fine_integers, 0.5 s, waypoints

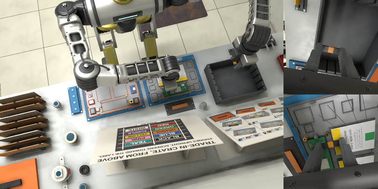R 361 99 19, 0 1 -100, -100 1 0, 33. L 362 395 99, 0 0 -100, 100 -1 0, 33. Base. Camera 668 -67 989, -29 5 -96, 25 97 -2
36123,9924,1857,-22133,22246,61,3321,36177,39479,9895,22313,22110,44,3316,0,0,0

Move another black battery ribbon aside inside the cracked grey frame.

35613,7617,3367,-22150,22239,61,2975,36169,39460,9932,22313,22109,47,2924,-13,0,1
